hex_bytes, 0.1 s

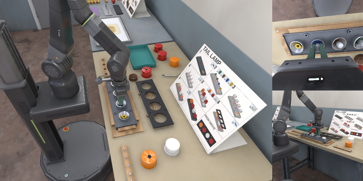R -76 702 666, 0 100 0, -25 0 97, 15. Base. Camera 760, 0 69 73, 100 0 0

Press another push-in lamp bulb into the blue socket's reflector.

7FB7FD7C38067EE7FCC53800800800
